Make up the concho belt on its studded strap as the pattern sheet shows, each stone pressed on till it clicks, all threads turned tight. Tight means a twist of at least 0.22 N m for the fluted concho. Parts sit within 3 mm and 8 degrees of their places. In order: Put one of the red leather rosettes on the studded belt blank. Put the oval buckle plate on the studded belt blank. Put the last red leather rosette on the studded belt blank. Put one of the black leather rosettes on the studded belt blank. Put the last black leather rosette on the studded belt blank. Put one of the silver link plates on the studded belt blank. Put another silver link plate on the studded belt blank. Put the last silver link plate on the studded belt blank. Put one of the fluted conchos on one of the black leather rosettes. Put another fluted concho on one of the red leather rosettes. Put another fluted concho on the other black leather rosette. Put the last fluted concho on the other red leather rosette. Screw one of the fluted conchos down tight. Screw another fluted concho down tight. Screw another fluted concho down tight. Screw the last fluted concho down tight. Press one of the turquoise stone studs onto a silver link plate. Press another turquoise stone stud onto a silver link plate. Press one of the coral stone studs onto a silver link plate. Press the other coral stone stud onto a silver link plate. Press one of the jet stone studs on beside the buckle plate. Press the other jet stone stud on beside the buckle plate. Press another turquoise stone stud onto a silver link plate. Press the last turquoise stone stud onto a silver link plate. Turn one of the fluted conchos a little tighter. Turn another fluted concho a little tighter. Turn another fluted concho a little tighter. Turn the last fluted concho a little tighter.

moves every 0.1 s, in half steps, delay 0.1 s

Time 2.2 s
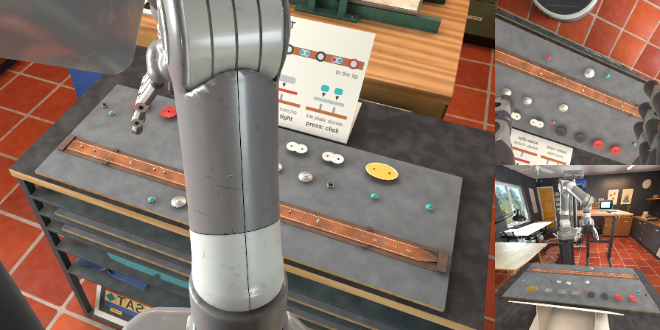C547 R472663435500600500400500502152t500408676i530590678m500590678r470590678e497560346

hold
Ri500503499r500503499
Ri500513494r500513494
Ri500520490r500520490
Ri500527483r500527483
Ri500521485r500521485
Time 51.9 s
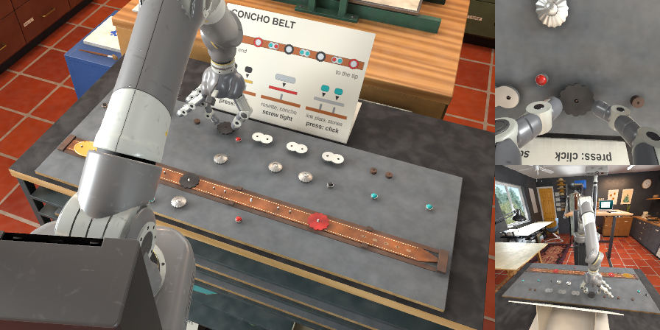C547 R487731510500600500407500537037t500468676i530623659m500529678r470625657e474599435

R498510499
R498506499
hold
hold
R500502500t500505500i500502498m500496500
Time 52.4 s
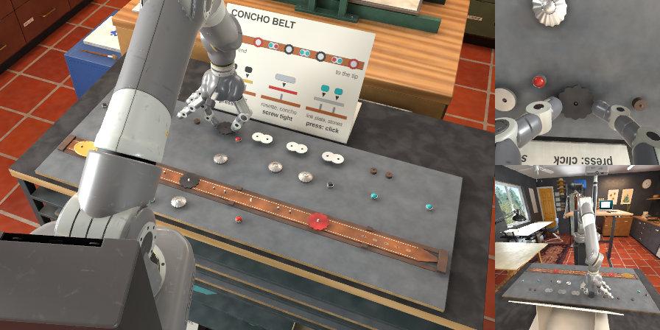C547 R487733510500600500407500537037t500468676i530623659m500529678r470625657e474600436

hold
hold
Rt500505500m500495500
Rt500505500m500495500
Rt500505500
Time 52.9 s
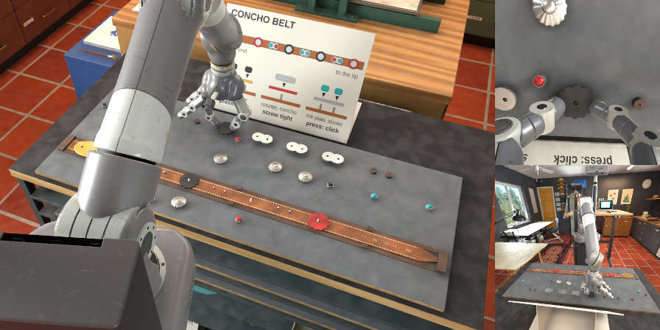C547 R487732510500600500407500537030t500473676i530622660m500526678r470625657e474600435

Rt500505500m500499500
Rt500501500m500499500
Rt500503498i500501499m500494498r500498502
Rt500506498i500497502m500490497r500493506
Ri500493506
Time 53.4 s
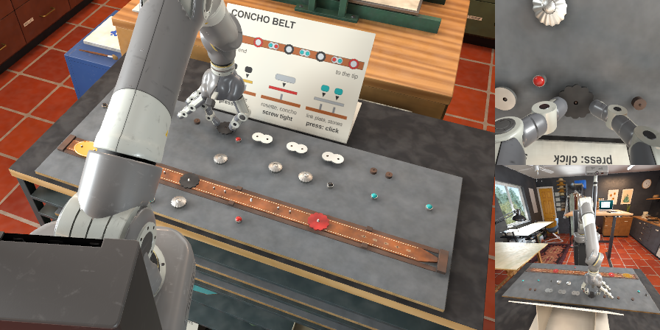C547 R487732510500600500407500537027t500475676i530621660m500525678r470624658e474600435

R501500498i500492506r500492506
R501496498i500494504r500492506
R500492500i500495503r500492506
R500484500i500494504r500492505
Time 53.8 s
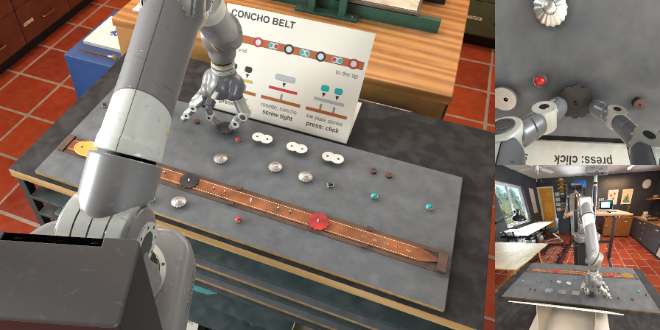C547 R487732510500600500407500537027t500475676i530611668m500525678r470614666e474599435

R500480500i500493504r500492505
R503482492i500493504r500492505
R506488480r500492505
R513490463i500495502r500492504
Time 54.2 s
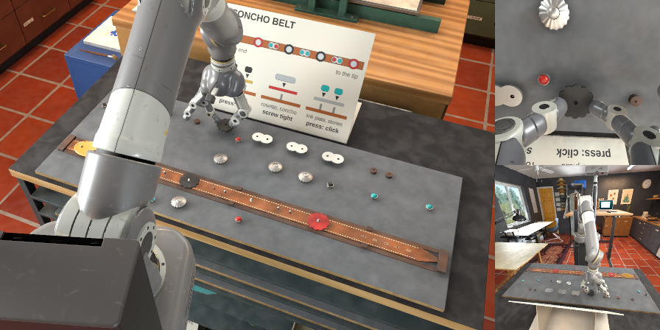C547 R487728508500600500407500537027t500475676i530603673m500525678r470604672e474597434

R520492444
R528492425i500496502
R535496408i500495502r500497501
R540498397
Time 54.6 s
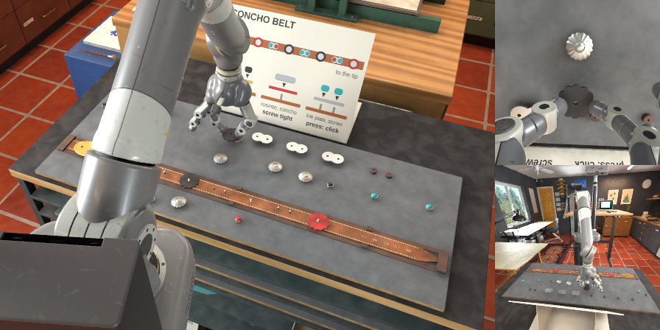C547 R492727495500600500407500537027t500475676i530598675m500525678r470597675e477590427

R539500394
R538500393
R536500395
R535500403
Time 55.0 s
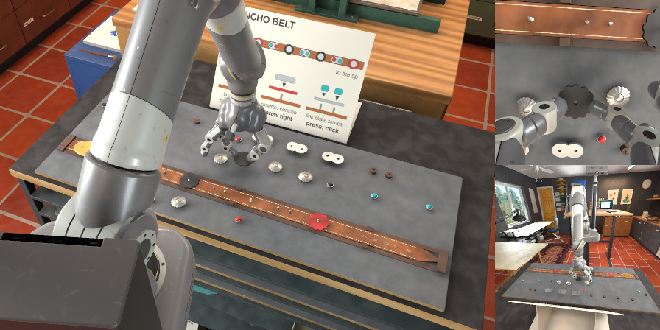C547 R501727471500600501407500537027t500475676i530594676m500525678r470595676e481580415

R531502417
R523502436
R515500455
R509500475
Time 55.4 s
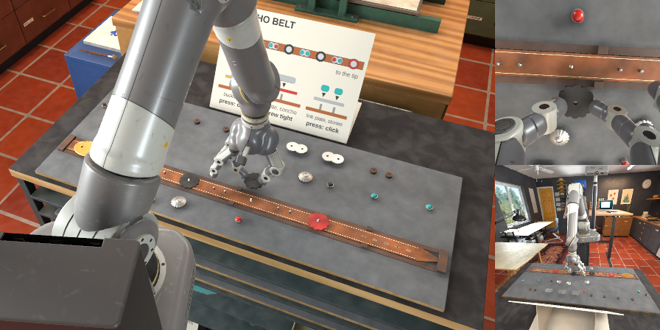C547 R507727455500600500407500537027t500475676i530594676m500525678r470595676e485575406

R504500491
hold
hold
R494502487
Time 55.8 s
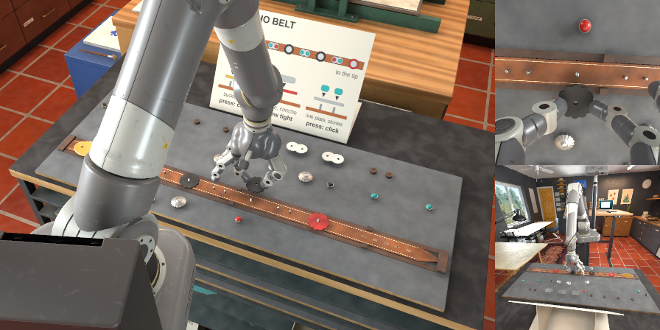C547 R508727453500600500407500537027t500475676i530594676m500525678r470595676e486574404

R489506473
R487508470500502500500
R487508472
R492508480
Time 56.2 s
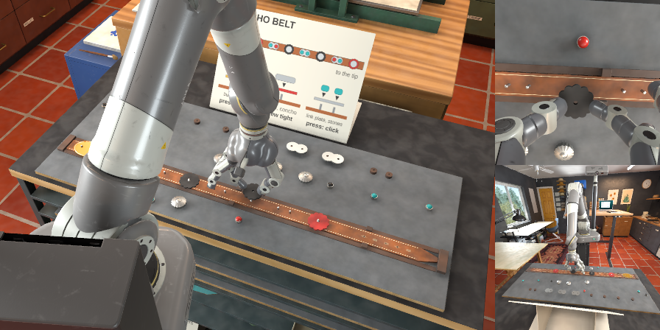C547 R505728447500600500407500537027t500475676i530594676m500525678r470595676e485573403

R496510488
R499512494
R500514500
R499516502
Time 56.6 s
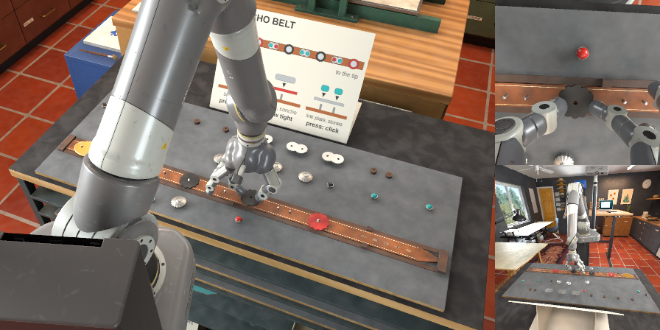C547 R505731445500600500407500537027t500475676i530594676m500525678r470595676e485574403

R500518500
hold
R500504500
hold
hold
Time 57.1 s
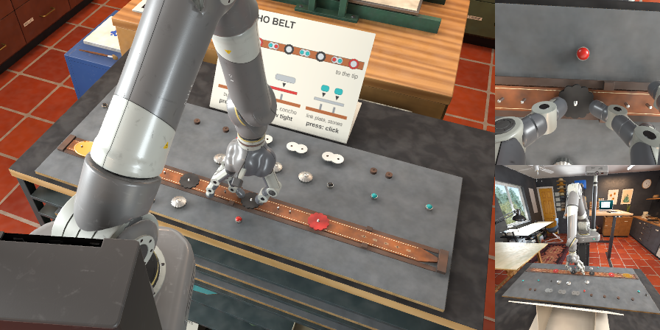C547 R505733445500600500407500537027t500475676i530594676m500525678r470595676e486575405

R500502500t500505498i500503499m500491498r500502499
Rt500500499i500514493m500497499r500514493
R500500500t500494500i500519489m500503500r500522487
R500498500t500493500i500521487m500506500r500519488
R500494500t500493500i500518487r500516489
R500488500t500495500i500512491r500511492
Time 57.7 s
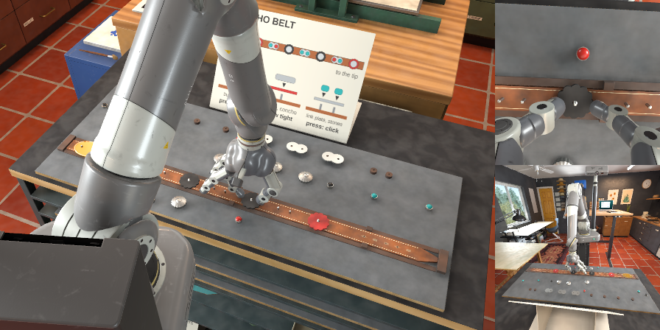C547 R505733445500600500407500537033t500471676i530613666m500527678r470614665e486575405

R500480500t500498500m500501500
R502474501
R512474508
R527478518
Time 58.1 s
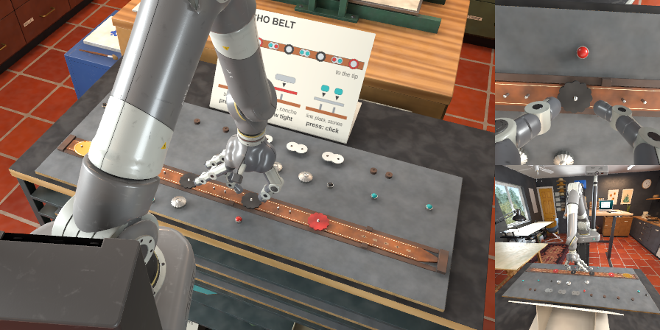C547 R505729445500600500407500537040t500467676i530624657m500531678r470624658e485573402

R547478531
R562476541
R581484551e529524514
R594494560e540538527
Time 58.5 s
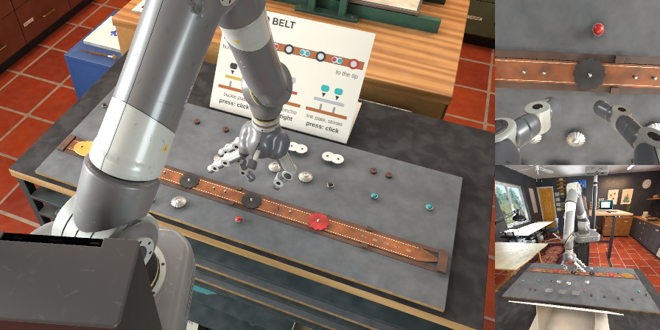C547 R514724451500600500407500537040t500467676i530625657m500531678r470624658e488574401

R600500566e547546531
R603500566
R601502565
R599504564
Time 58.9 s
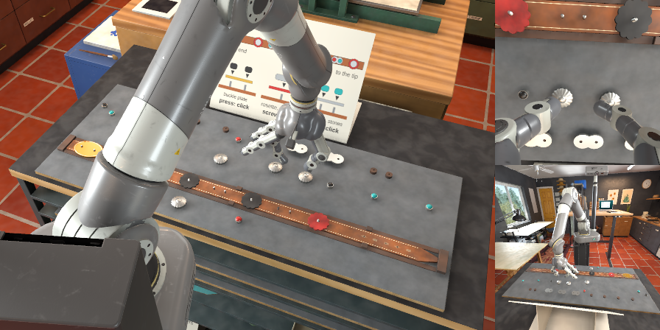C547 R535723465499600499407500537040t500467676i530625657m500531678r470624658e497584408

R586510555
R570516546
R550518533
R533514522
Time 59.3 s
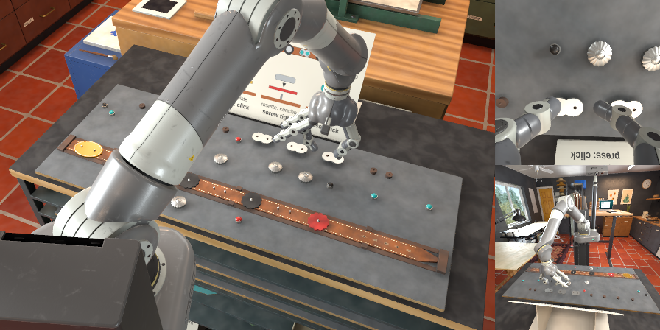C547 R554725478499600499407500537040t500467676i530625657m500531678r470624658e507597415

R517508511
hold
hold
hold
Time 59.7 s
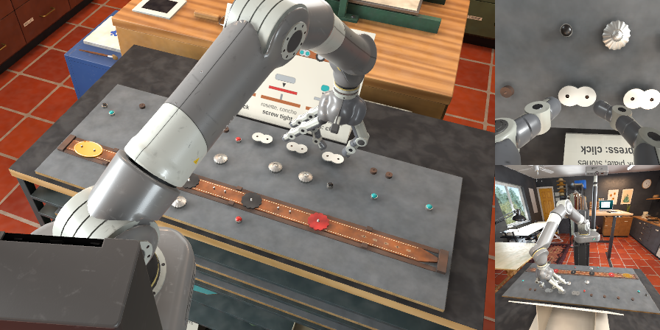C547 R559727481500600500407500537040t500467676i530625657m500531678r470624658e509602417

R500510500
R499520502
R497524501
R497520501
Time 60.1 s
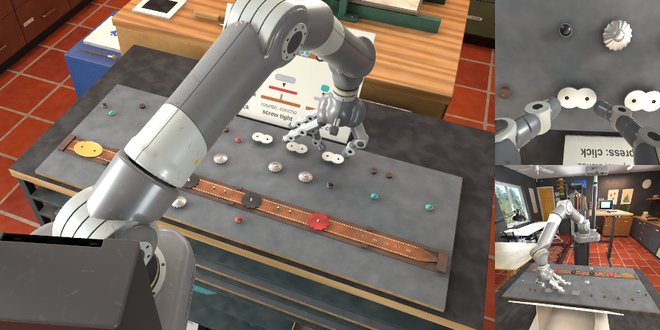C547 R559729481500600500407500537040t500467676i530625657m500531678r470624658e510603417

R500514500
R500510500
hold
hold
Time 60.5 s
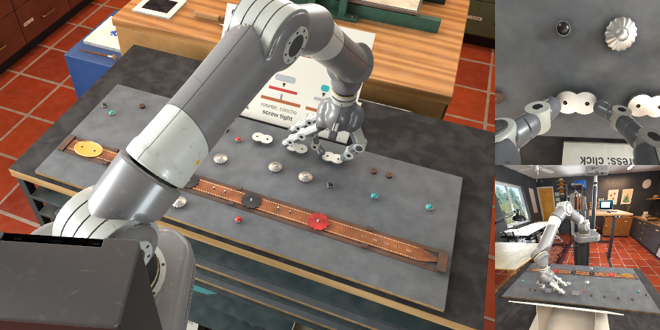C547 R559733481500600500407500537040t500467676i530625657m500531678r470624658e510605418

Rt500504500m500496500
Rt500505500
Rm500495500
Rt500505500m500495500
Rt500505500m500495500
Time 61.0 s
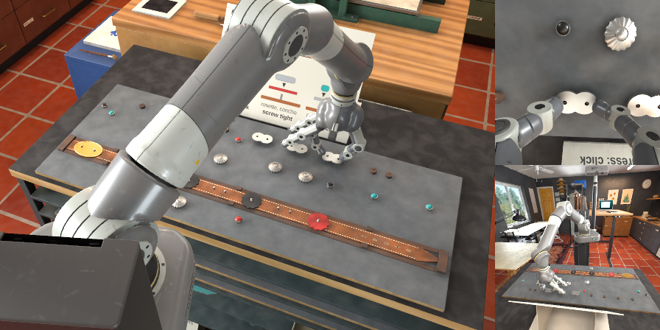C547 R559732481500600500407500537035t500470676i530625657m500529678r470624658e510605418

Rt500501500m500495500
Rt500501499m500498499
Rt500504499i500497502m500493498r500499501
Rt500507498i500493506m500490497r500494505
R501502498i500493506r500490508
R501498498i500492506
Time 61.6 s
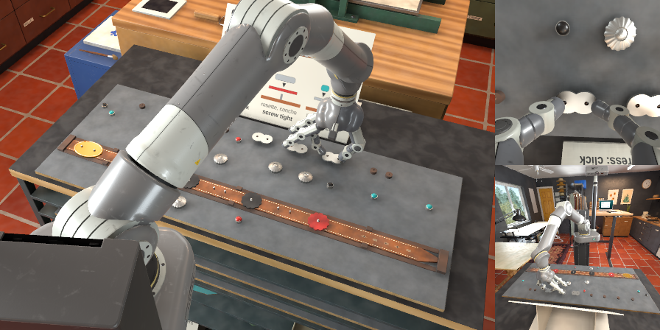C547 R559732481500600500407500537033t500472676i530620661m500528678r470620661e510605418

R501494498i500492506r500492506
R500488500i500492506r500492505
R500482500i500492505r500492505
R498480499i500492505r500492505
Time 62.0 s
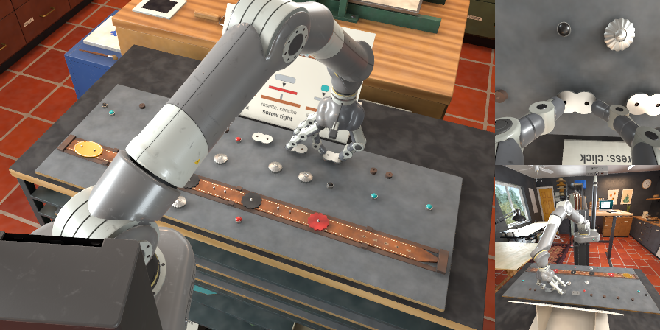C547 R559731481500600500407500537032t500472676i530611668m500528678r470609669e510604417

R491484489i500492505r500492505
R481488478i500492505
R467490463
R455490448
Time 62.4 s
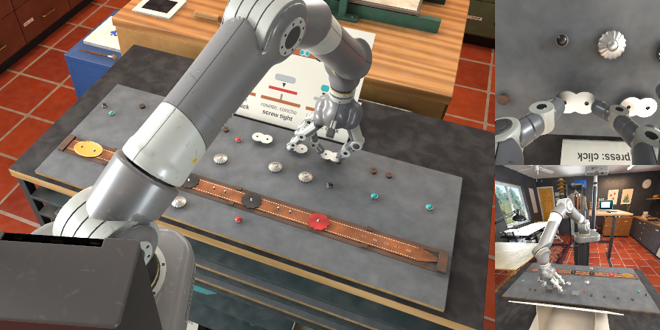C547 R556728478500600500407500537032t500472676i530601674m500528678r470601674e509600415

R442494432
R432498421
R427500418
R427498418
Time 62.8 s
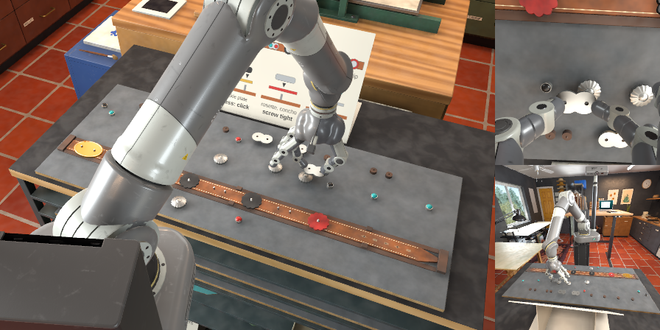C547 R543727462500600500407500537032t500472676i530599675m500528678r470600675e503588408

R438500427
R451502441
R463502458
R476500472
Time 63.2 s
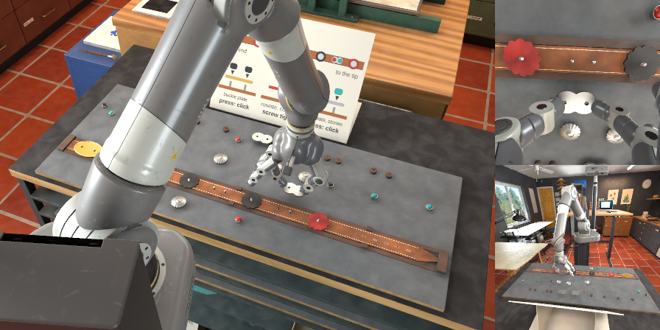C547 R530727447500600500407500537032t500472676i530599675m500528678r470600675e497578401

R487498487
hold
R500500500
hold
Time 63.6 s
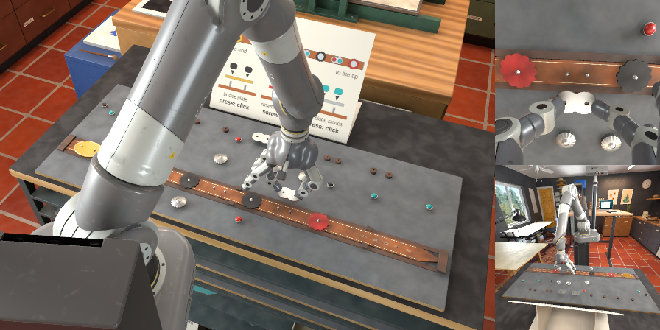C547 R528727445500600500407500537032t500472676i530599675m500528678r470600675e495576399

R499500497
R494502487
R488506475
R485508468
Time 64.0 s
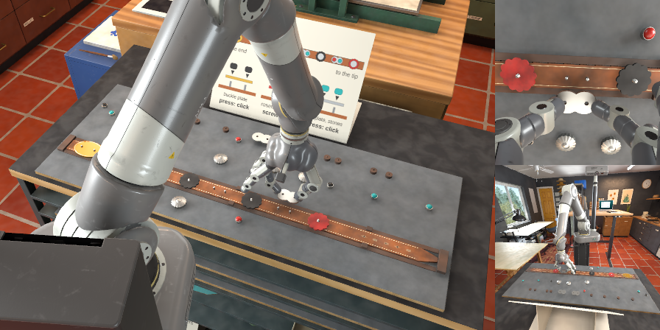C547 R527728443500600500407500537032t500472676i530599675m500528678r470600675e495576399

R487508470
R493508478
R496508488
R498510496
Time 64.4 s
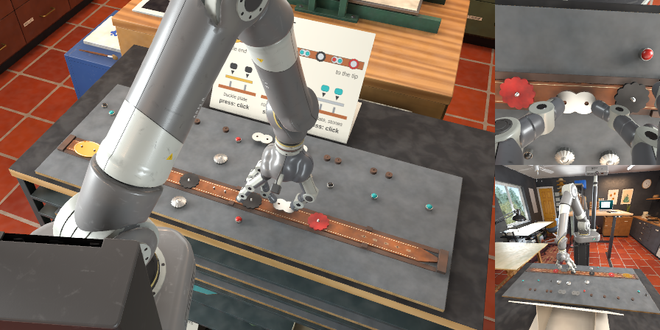C547 R524729437500600500407500537032t500472676i530599675m500528678r470600675e495575397

R498514499
R500516500
R500516500
R500510500
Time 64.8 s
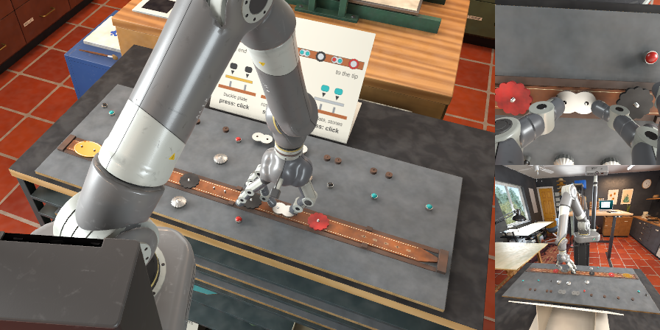C547 R524733437500600500407500537032t500472676i530599675m500528678r470600675e496576398

hold
hold
Rt500505499i500503498m500491498r500502498
R500500500t500501499i500512493m500496499r500511493
Rt500497500i500515490m500501500r500519487
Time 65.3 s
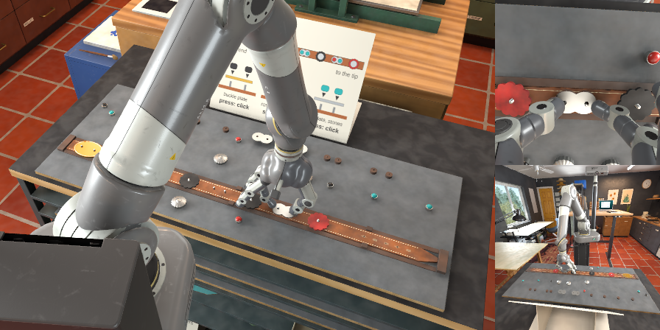C547 R524733437500600500407500537032t500472676i530599675m500528678r470600675e497577399

R500498500t500496500i500520485m500503500r500521485
R498492499t500496500i500516487m500504500r500515488
R498488499
R500482500i500505496m500501500
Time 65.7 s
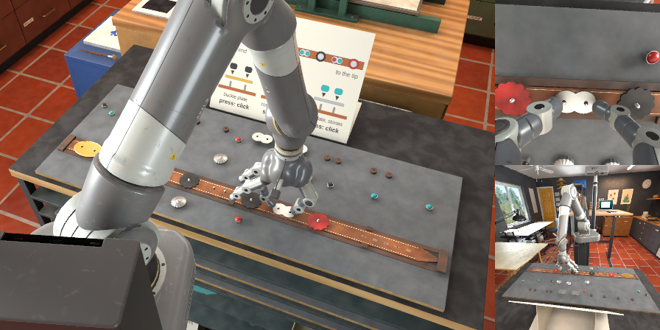C547 R524732437500600500407500537038t500468676i530620661m500530678r470622659e496577398

R501476503r500501499
R504476515
R508478532
R513476557
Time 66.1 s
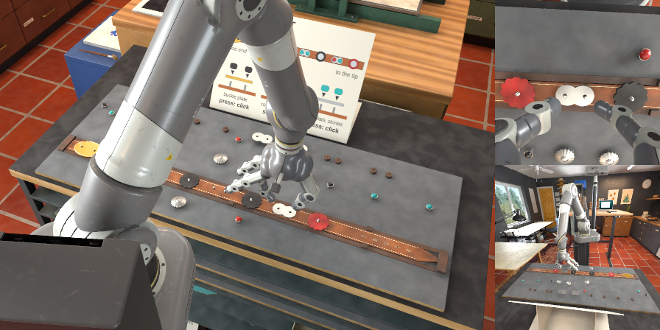C547 R524728438500600500407500538040t500467676i530625656m500531678r470624657e494574396

R517476579e495512530
R522484601e502526547
R525494618e511542555
R529500623e515552560
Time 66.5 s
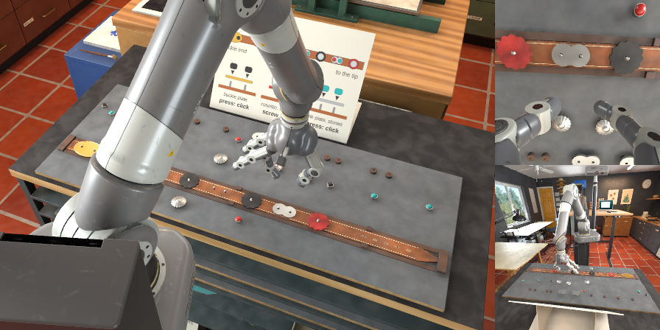C547 R528723455500600500407500537040t500467676i530625656m500531678r470624657e494577403

R527502621e514556562
R523510606e513556557
R518518584e511554548
R515518560
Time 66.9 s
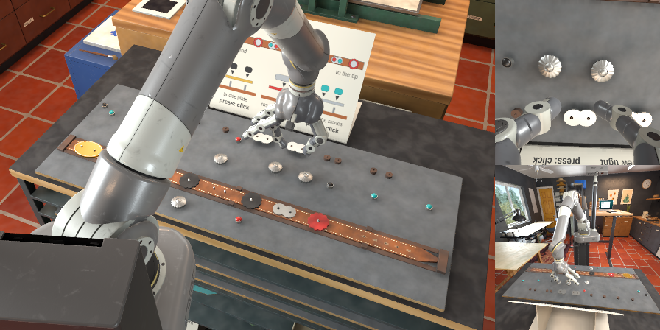C547 R534724481500600499407500537040t500467676i530625656m500531678r470624657e497590416

R510514540
R504508519
hold
R500500500
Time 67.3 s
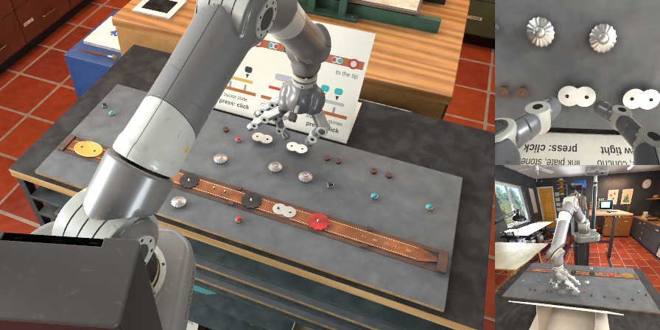C547 R536727490500600499407500537040t500467676i530625656m500531678r470624657e498598422

hold
R500502500
R500510500
R498518499
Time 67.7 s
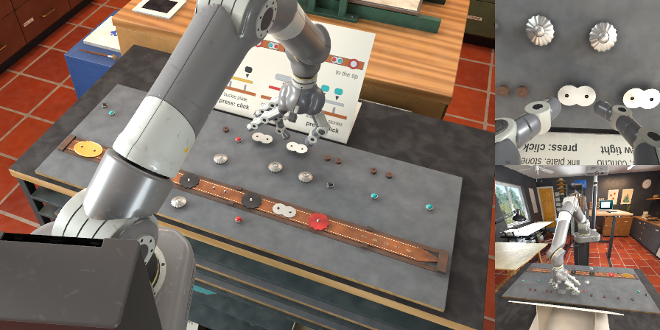C547 R536727490500600500407500537040t500467676i530625656m500531678r470624657e498597422

R498522499
R500520500
R500514500
R500510500
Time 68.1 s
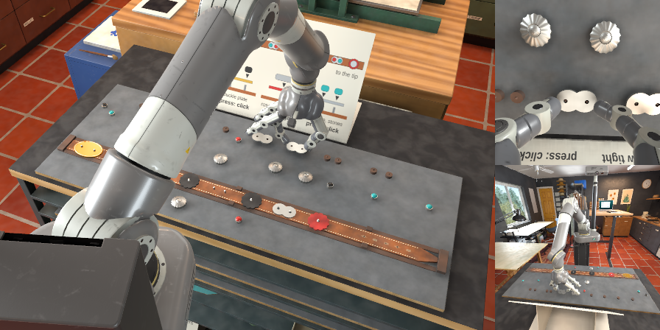C547 R536731490500600500407500537040t500467676i530625656m500531678r470624657e499600423

hold
hold
R500502500500498500500t500504500m500496500
Rt500505500m500495500
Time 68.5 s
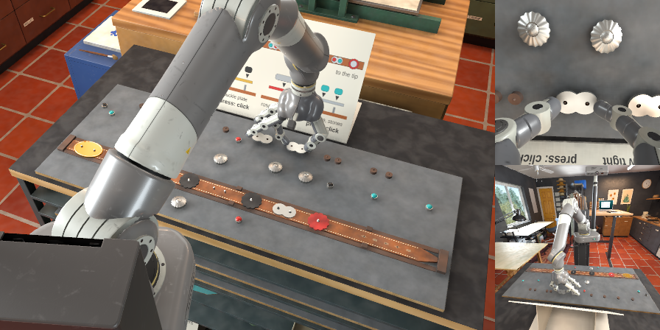C547 R536733490500600500407500537040t500467676i530625656m500531678r470624657e499600424

hold
Rt500505500m500495500
Rt500505500m500495500
Rt500500501m500494500
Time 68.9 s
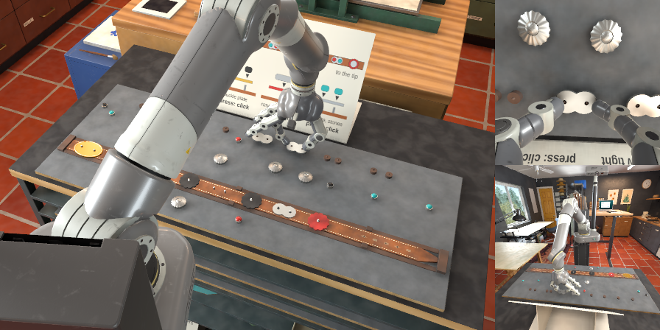C547 R536732491500600500407500537033t500472676i530625656m500528679r470624657e499600424

Rt500499500
Rt500503499i500499501m500496499r500500501
Rt500506498i500494505m500492497r500496503
Rt500508498i500493506m500490497r500493506
Ri500492506r500493506
R501502498i500492506r500492506
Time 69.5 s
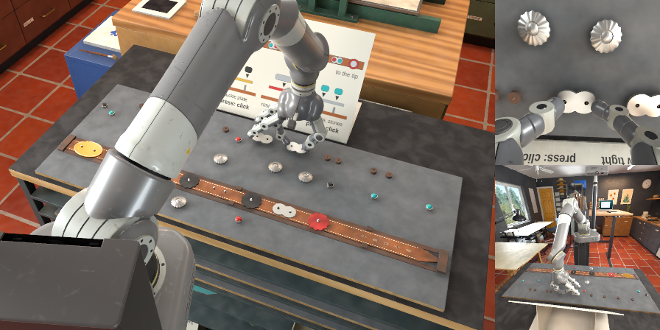C547 R536732491500600500407500537032t500472676i530620660m500528678r470621660e500600423

R501498498i500492506r500492506
R501494498i500492505r500492505
R500488500i500492505r500492505
R500482500i500492505r500492505
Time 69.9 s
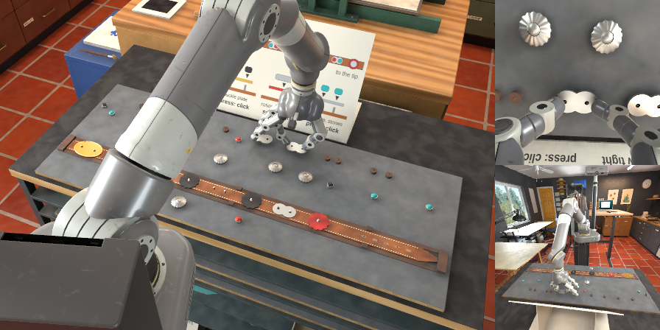C547 R536732490500600500407500537032t500472676i530611668m500528679r470612667e499600423

R497480498i500492505r500492505
R487484491i500492505r500492505
R468490483i500493504r500491504
R448492470
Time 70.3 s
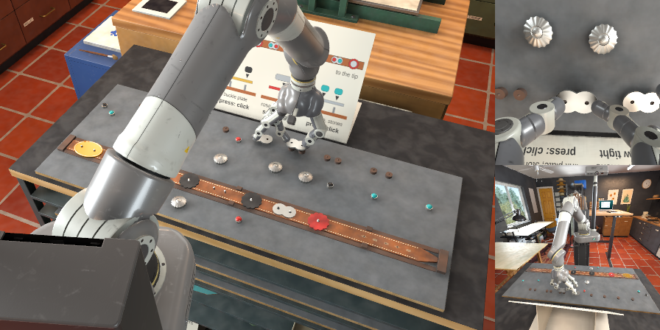C547 R535728489500600500407500537032t500472676i530601674m500528679r470602673e498597422

R432492457
R413494442r500498501
R397496434
R389498431
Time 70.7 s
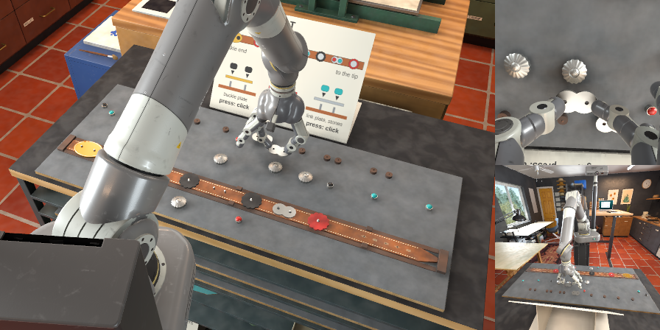C547 R520727480500600500407500537032t500472676i530597676m500528679r470595676e491587417

R391500433
R404500441
R424500452
R446502466
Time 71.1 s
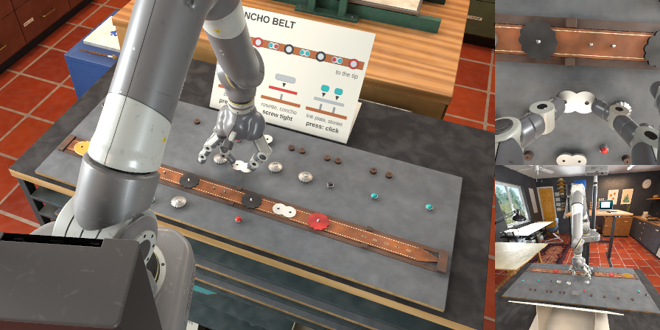C547 R497727466501600501407500537032t500472676i530597676m500528679r470594676e480577411

R464502478
R482500488
hold
hold
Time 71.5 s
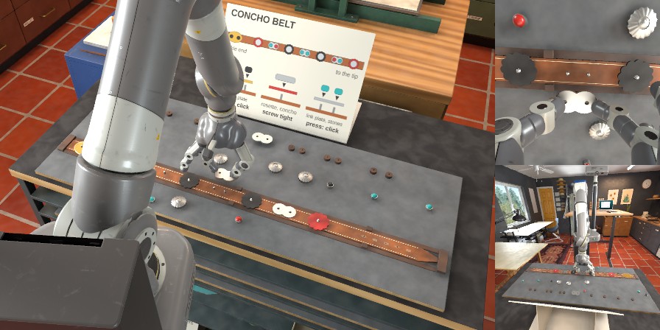C547 R488727460500600500407500537032t500472676i530597676m500528679r470594676e475574409

hold
R493504488
R489506473
R488506468500502500500
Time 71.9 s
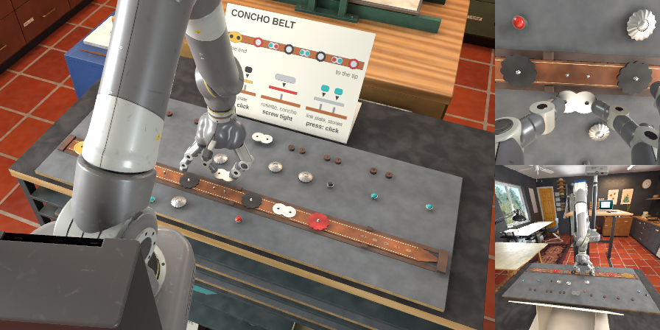C547 R488727459500600500407500537032t500472676i530597676m500528679r470594676e475574409

R488508471
R492510480
R495510489
R499510494
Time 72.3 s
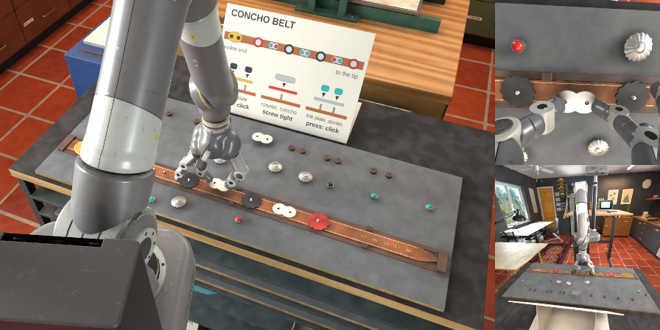C547 R485729454500600500407500538032t500472676i530597676m500528679r470594676e475573408

R501512498
R500516500
R499516502
R500510500
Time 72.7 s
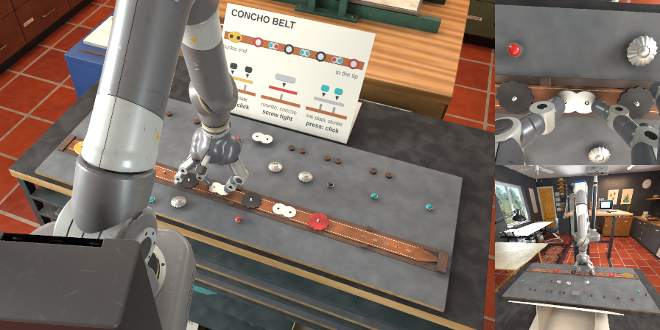C547 R485732453500600500407500537032t500472676i530597676m500528679r470594676e475574410

hold
hold
R500502500r500501500
R500500500500500500500t500504499i500507496m500493498r500508496
Rt500499499i500519488m500498499r500517491
